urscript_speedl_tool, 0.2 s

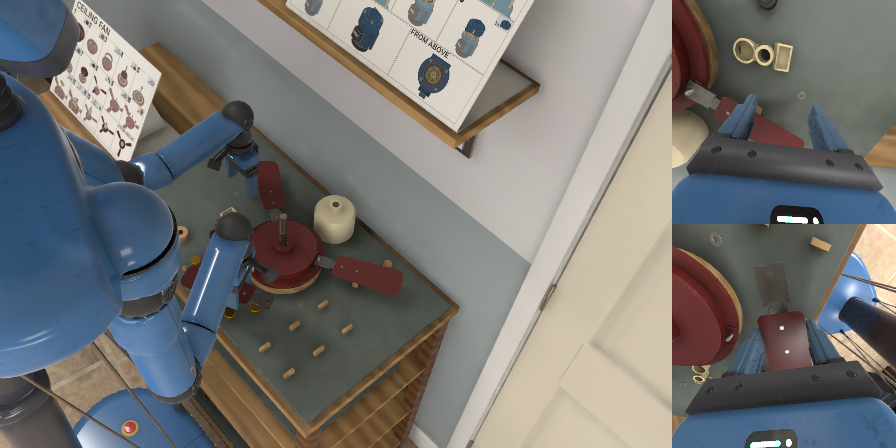R -134 1385 913, 0 100 0, -33 0 -94, 59. L -155 1387 1248, 0 100 0, -66 0 75, 72. Base. Camera 2284, 5 78 63, 100 -6 0

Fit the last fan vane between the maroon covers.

speedl(in_tool([-0.055, -0.042, -0.002, -0.01, 0.01, -1.44]), a=5) # right
rq_move(121) # right
speedl(in_tool([0.000, 0.000, 0.000, 0.00, 0.00, 0.00]), a=5) # left
rq_move(59) # left
set_base([0.000, 0.000, 0.00])
